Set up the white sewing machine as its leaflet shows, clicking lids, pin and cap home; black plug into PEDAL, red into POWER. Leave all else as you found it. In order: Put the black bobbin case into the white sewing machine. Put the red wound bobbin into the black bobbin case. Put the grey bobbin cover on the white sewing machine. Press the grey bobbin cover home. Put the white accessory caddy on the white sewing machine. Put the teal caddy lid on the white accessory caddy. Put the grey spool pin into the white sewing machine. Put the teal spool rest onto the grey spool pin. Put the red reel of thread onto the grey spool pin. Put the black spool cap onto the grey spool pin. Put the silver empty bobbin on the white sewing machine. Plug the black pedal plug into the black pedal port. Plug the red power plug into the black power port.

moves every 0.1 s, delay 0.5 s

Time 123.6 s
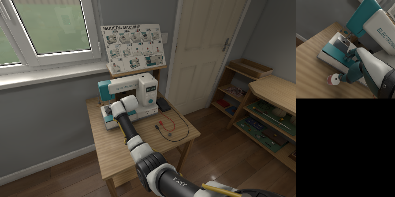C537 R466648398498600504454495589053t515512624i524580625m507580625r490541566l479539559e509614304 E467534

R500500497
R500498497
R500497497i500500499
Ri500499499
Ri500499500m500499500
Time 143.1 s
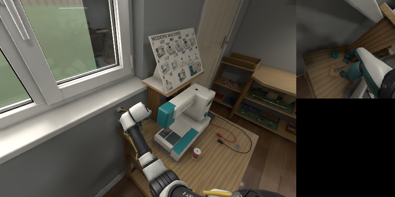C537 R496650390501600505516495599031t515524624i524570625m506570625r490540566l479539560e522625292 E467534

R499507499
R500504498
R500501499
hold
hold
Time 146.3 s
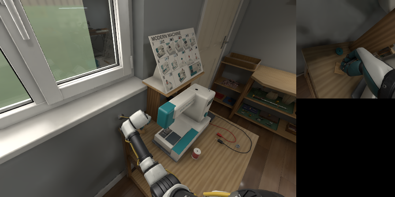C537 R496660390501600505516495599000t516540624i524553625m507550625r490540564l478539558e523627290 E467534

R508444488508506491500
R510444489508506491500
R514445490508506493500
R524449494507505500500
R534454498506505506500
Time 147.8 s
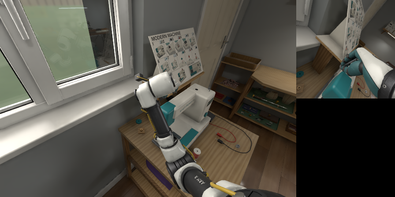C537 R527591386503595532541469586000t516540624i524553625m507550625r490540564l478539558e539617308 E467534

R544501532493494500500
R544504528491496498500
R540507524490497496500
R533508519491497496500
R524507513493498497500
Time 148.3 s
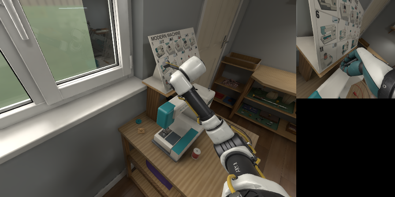C537 R549588402497596526534476591000t516540624i524553625m507550625r490540564l478539558e579595313 E467534

R518504508495499497500
R509502503497499497500
R503500500
hold
hold
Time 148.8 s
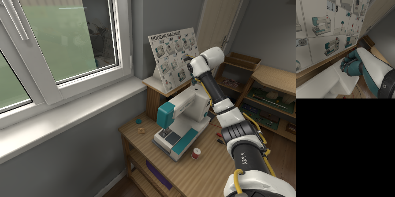C537 R571590415498599510526491596000t516540624i524553625m507550625r490540564l478539558e579586318 E467534

hold
hold
hold
R499499498
R499500497500500501500
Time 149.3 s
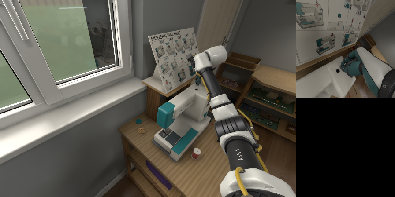C537 R576592418502600505525495597000t516540624i524553625m507550625r490540564l478539558e575584321 E467534

R500501495
R500501494501500501500
R499501495
R500501495500500501500
R499501495
R499501495501500501500
R500501496501500501500
R500501496
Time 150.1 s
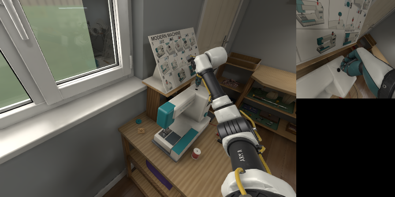C537 R576593417500600505525495597000t516540624i524553625m507550625r490540564l478539558e578585320 E467534

R500501498
R500501499
R500502499
R499502498
R499503498
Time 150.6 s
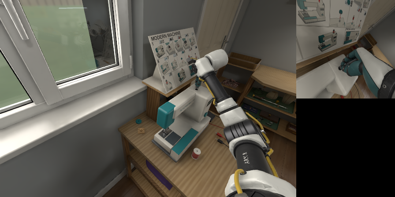C537 R576595415499600506525495597000t516540624i524553625m507550625r490540564l478539558e582585317 E467534

R500504499
R500505499
hold
R500498499500500500500
hold
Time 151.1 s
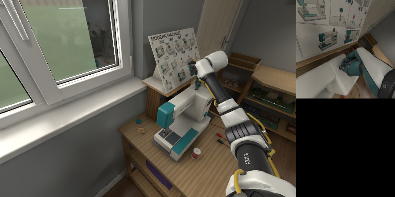C537 R576596415499600506525494597000t516541624i524553625m506549625r490540564l478539558e583585317 E467534

hold
hold
hold
hold
R499499499t500503499m500498500l501500499
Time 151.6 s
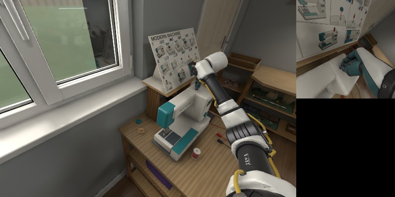C537 R576597415499600506525494597000t516541624i524553625m506549625r490540564l478539558e583585316 E467534

R499500499t500504499i499498500r500501498l501500498
R500502499
R500504499r500501498l500501498
R499506499499500500500t500505499m499499499r499500498
R499508500i500498499m499498499
R499510500l500500499
R500511500
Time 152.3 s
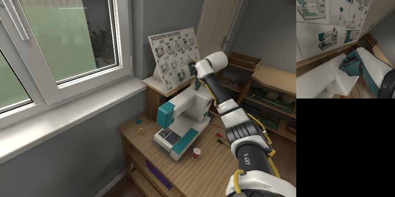C537 R576597415499600507525494597000t516541624i524552625m507548625r490541563l479539557e583585316 E467534

R500512500
R500511500
hold
R500511500
hold
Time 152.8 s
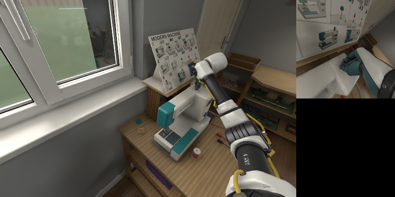C537 R576598416499600506525494597000t515542624i524552625m506547625r490541561l478540555e583585317 E467534

R500509500
R500507500
R500504501
R500502500
R500500500
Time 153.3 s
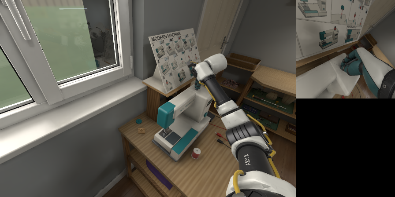C537 R577598416499600507525493597000t516541625i524552625m506547624r490541561l478540555e584586317 E467534

R500499500
hold
Rr500501499
hold
hold
R499498499
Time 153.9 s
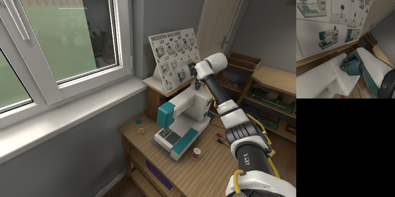C537 R576598416499600506525495597000t516541625i524552625m506547625r490541561l478540555e583585317 E467534

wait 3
Rt500505498m500500499
Rt499498499i500505500m501508500r500500502l501500502
Rt499488500i500513501m501517501r500499505l500500502
R500498499t499484500i501517501m501521501
Rt500485500i500513500m500515501r500498503l500500502
Rt500492500r500500502
Rl500500502
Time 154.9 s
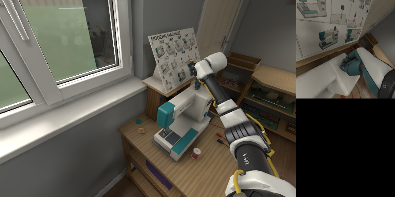C537 R576598415499600505525495597000t516541625i524552625m506547625r490542560l478540554e583585317 E467534

hold
hold
Rl501499501
R500495498
R500487498
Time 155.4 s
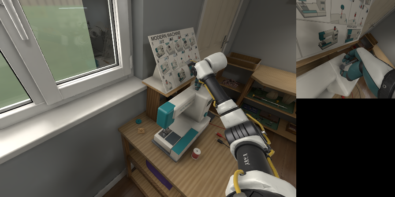C537 R576598415499600506525495597029t515525624i524568625m506569625r490540565l478540557e582585316 E467534

R499480498
R499478498
R499477498
R500476498
R500477498
R500477498
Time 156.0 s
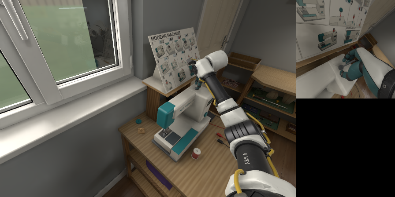C537 R576595415499600506525495597030t515524625i524569625m506569625r490541566l479539559e582585317 E467534

R499476498
R499477498
R500480497
R500488498
R499495498
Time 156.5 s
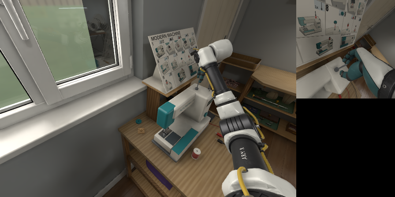C537 R576584415499600506525495597030t515524625i524569625m506569625r490541566l479539559e578582321 E467534

R499498498
hold
hold
hold
R480498487502500498500t500491500i500510500m500510500
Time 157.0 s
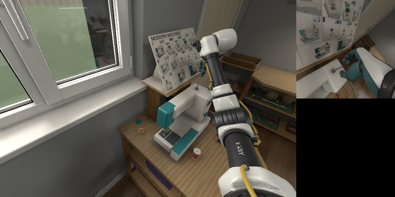C537 R576575415499600506525495597030t515524625i524569625m506569625r490541566l479539559e573578325 E467534

R460497476503501497500t500488500i500513500m500513500
R449497470504501496500t500489500
R450497471504500497500
R451502470503499498500
R454507469502497499500
R457515467502494500500
R460521466502492501500
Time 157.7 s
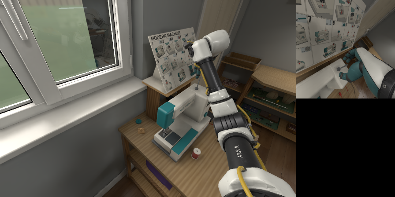C537 R566575409502600509526491596049t515515625i524579625m506579626r490541566l479539559e573582323 E467534

R462524466502491502500
R462524466501491502500
R462523466501491502500
R461524467502490502500
R460526469502491502500
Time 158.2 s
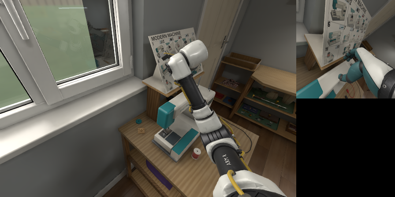C537 R543580393504599515520484597055t515512625i524582625m506582625r490541566l479539559e565595320 E467534

R459526475501493502500
R459528489498498501500
R459530502496503500500
R464535513495503499500
R473540520496501498500
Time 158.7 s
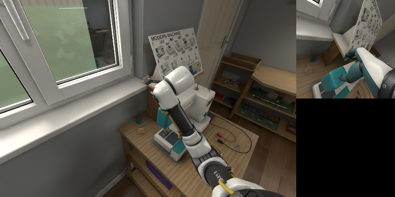C537 R523593377498598519504481598055t515512625i524582625m506582625r490541566l479539559e558612310 E467534

R484543526497499499500
R490543528497497499500
R492544530497497499500
R491544530498497499500
R490544530498497499500
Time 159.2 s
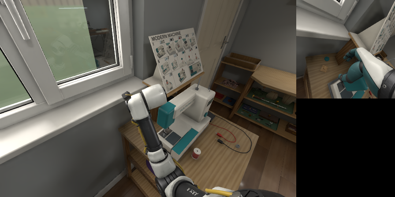C537 R504611376498599514503486599055t515512625i524582625m506582625r490541566l479539559e527624296 E467534

R491543531498496499500
R492543531498496500500
R492541529498497500500
R493536525498498499500
R494531522499498499500
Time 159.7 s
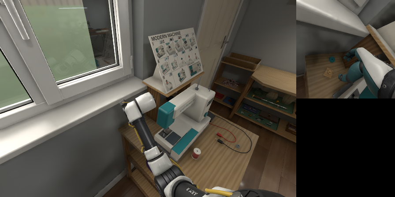C537 R497635391500600508498492600055t515512625i524582625m506582625r490541566l479539559e526624296 E467534

R496523517499498500500
R497516512
R500507507
R500502502501500500500
hold
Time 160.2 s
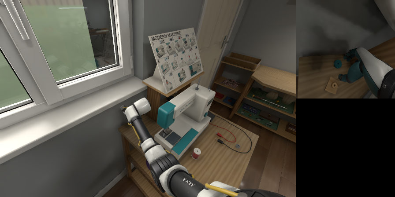C537 R493657405502600502492498600055t515512625i524582625m506582625r490541566l479539559e521618304 E467534

hold
hold
hold
hold
hold
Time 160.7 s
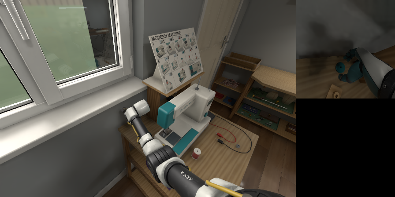C537 R492664410501600502490499599055t515512625i524582625m506582625r490541566l479539559e518612308 E467534

hold
R501497499
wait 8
R499503499
R499507499
R499508499
R500506499
R500505499
R500503499
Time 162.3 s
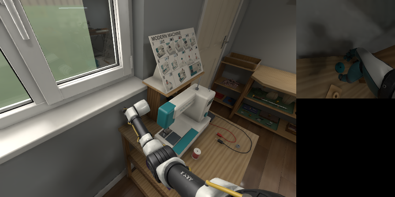C537 R492663410501600502490498599055t515512625i524582625m506582625r490541566l479539559e518613308 E467534

hold
hold
hold
hold
hold
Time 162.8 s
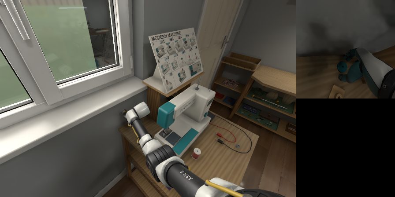C537 R492668410501600502490498599055t515511625i524582625m506582625r490541566l479539559e518612309 E467534

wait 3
Rt501507500i500495500m500495500
hold
R500498498t500506500i500495500m500495500
Rt500505500i500495500m500495500
Rt500504500i500495500m500495500
Rt500504500i500495500m500495500
Rt500505500i500495500m500495500
Rt500505500i500495500m500495500
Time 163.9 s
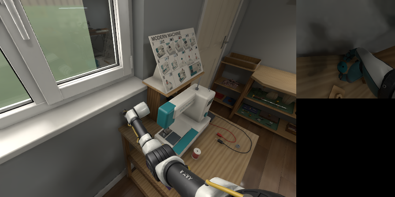C537 R492668411501600502490499600048t515515625i524578625m506578626r490541566l479539559e517612309 E467534

Rt500501500i499500500m500495500
Rm500494500
Rt500506499i499497499m500498499r500500499
Rm500499499r500500498l500500498
Ri500497500m500500499r500500497
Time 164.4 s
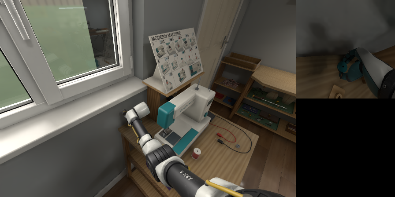C537 R492668410501600502490499600038t515518625i524572625m506571626r490541566l479539559e518612309 E467534

Ri500498500r500500497l500500498
hold
Rm500498499l501501498
hold
hold
R504477493
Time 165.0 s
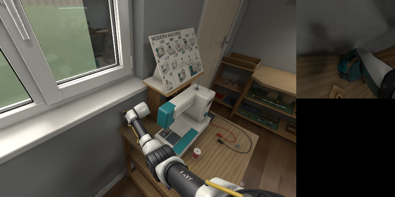C537 R492668410501600502490498600036t515519625i523571625m506569626r490540564l478539558e518612309 E467534

R508457486
R512446479501500501500
R513449476
R514448475501500500500
R514449475
R515449475500500500500
R515449475500500501500
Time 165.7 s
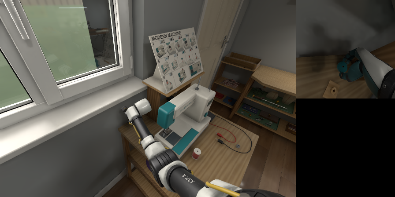C537 R494657407501600502490498599036t515519625i524571626m506569625r490540562l479540556e521615306 E467534

R514449475
R515449476500500501500
R519449481
R524449486500499500500t502505499r500501499
R530452494
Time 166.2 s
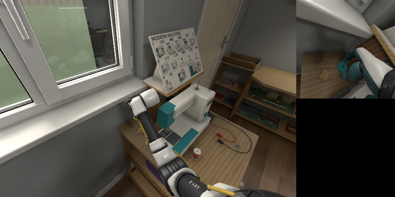C537 R501632395500600504490496599036t515519625i524571626m506569625r490540562l479540556e529620302 E467534

R534454500500498500500
R536455503499498501500
R537456504499498501500
R539461508t499504500
R542467513499499500500i500499500m500499500
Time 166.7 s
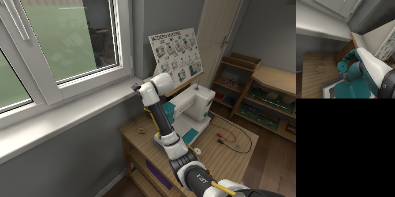C537 R511607386499600505490495599036t515519624i524571626m506569625r490541562l479540556e539617308 E467534

R543472516498500499500t499502500i500496500m500497500r500499505l500499504
R528482511t499503500m500496500
Rt500504500i500496500
Ri500496500m500496500
R499498499t500503500i500496500m500496500
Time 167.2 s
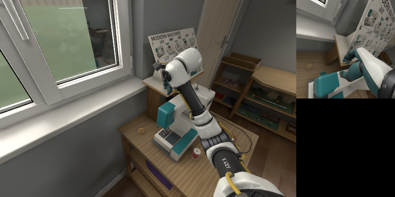C537 R531586389498600504487496599029t516524624i523569625m506567625r490541561l479540555e565599318 E467534

R500498499500500500500t500503500i500496500
Rt500504500i500495500m500496500
Ri500495500m500496500
Rt500504500i500495500
Rt500504500i500495500m500496500
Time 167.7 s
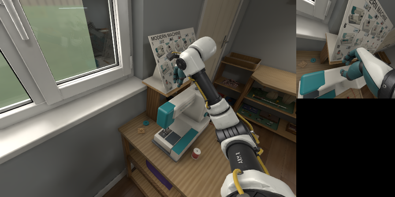C537 R540581393499600502487498599020t515528624i523564625m506562625r490540566l479539559e576588319 E467534

Ri500495500m500496500
Rt499504500i500495500m500496500
Rt499504501i500496500m500496501
R491497495502498500500t500492500i500512500m500513500
R472494488507493499500t500478500i501524500m500526500
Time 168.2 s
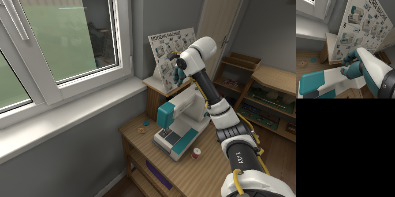C537 R541581393499600502487498599009t516533624i523557625m506557625r490540566l479539559e577588319 E467534

R455494482511489498500t500475500i501528500m500527500
R450498481513488497500i500521500m500518500
R455509486512493497500
R466528495509504497500
R476543502507513498500m500501500
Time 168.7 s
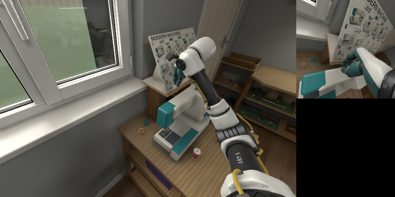C537 R538580392499600504485496599009t515533625i524557626m506558625r490540566l479539559e576588319 E467534

R480551504506517497500
R481553505506518497500
R481553505506518496500
R481552505507517496500
R480552504508516497500
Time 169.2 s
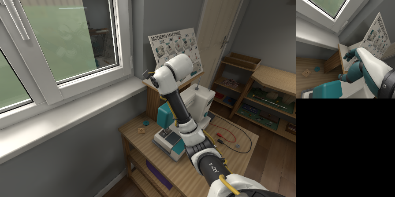C537 R517587387503597523477478595056t515511625i524582626m506582625r490540566l479539559e553607316 E467534

R479553503509516497500
R478552502510516497500
R477550502511516497500
R477551502511516497500
R481546504508514499500
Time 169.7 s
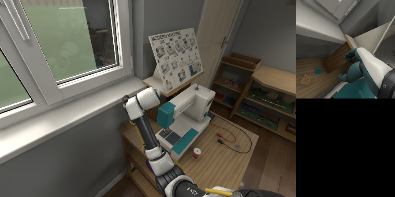C537 R508615391516594531505468594056t515511625i524583626m506582625r490540566l479539559e527624296 E467534

R490536508502511503500
R500526512495509508500
R508518514490506511500
R512514516487505513500
R513512516486505513500
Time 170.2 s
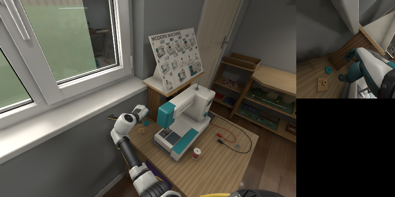C537 R497643393531586540529451583056t515511625i524583626m506582625r490540566l479539559e514627284 E467534

R513511517486505513500
R513512516487504512500
R512510515488504511500
R509508511490503509500
R506504507494502506500
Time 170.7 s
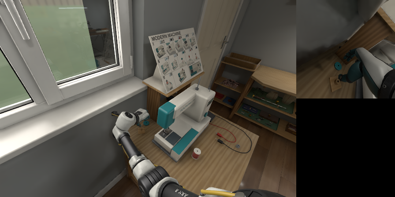C537 R499656399521595524547469583056t515511625i524583626m506582625r490540566l479539559e512621294 E467534

R505501503497501503500
Rm500505500
Rm499507500
hold
Rm499509500
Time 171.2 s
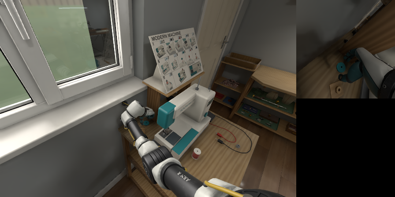C537 R503662406503600502556497583055t515511625i524583626m507579625r490540566l479539559e515612308 E467534

Rm499510500
hold
Rm499511499
Rm499511499
Rm499511499
Rm499511499
Rm499511499
Rm499511499
Rm499512499
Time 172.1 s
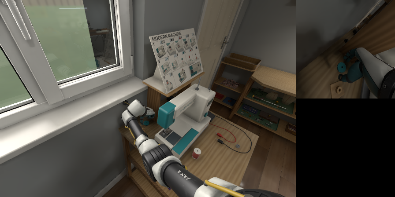C537 R503663407502600501556498583055t515511625i524583626m506579626r490540566l479539559e515611310 E467534

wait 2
R507502503
R506506503
R506510503m499511499
R507511503
R507509503
R508508502
Rm500508499
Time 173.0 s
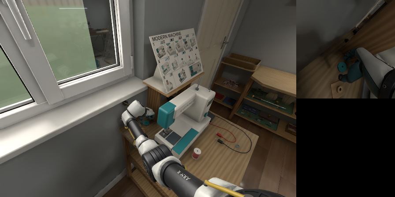C537 R503663407502600502556497583056t515511625i524583626m506582625r490540566l479539559e515611310 E467534

hold
Rm499507499
hold
R507502503m499506500
hold
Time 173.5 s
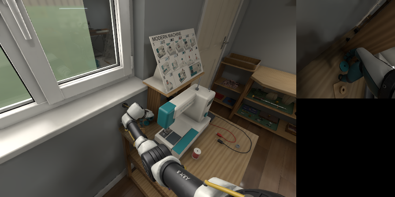C537 R503667407503600503556496583058t515511625i524583626m506585625r490540566l479539559e514611310 E467534

hold
Rm499505500
R507500502
hold
R507499502m499505499
hold
R507499502
R507498502t500504500i500496500m500497500
